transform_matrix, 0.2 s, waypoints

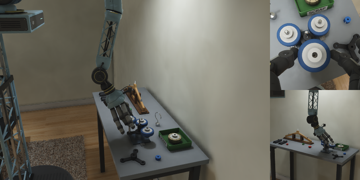R 615 -202 134, 51 -17 -84, -28 -96 3, 65, tips 0 -47 176, 30 95 176, 0 41 178, -30 95 176. Camera 448 -1281 743, 17 91 -38, 98 -18 1
matrix: 0.815 -0.276 0.510 0.615 -0.217 -0.961 -0.173 -0.202 0.538 0.031 -0.843 0.134; gripper: 0.065; thumb: 0.000 -0.047 0.176; index: 0.030 0.095 0.176; middle: 0.000 0.041 0.178; ring: -0.030 0.095 0.176

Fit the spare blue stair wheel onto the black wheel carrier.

matrix: 0.815 -0.276 0.510 0.614 -0.217 -0.961 -0.173 -0.202 0.538 0.030 -0.842 0.131; gripper: 0.050; thumb: 0.000 -0.031 0.173; index: 0.030 0.094 0.176; middle: 0.000 0.018 0.173
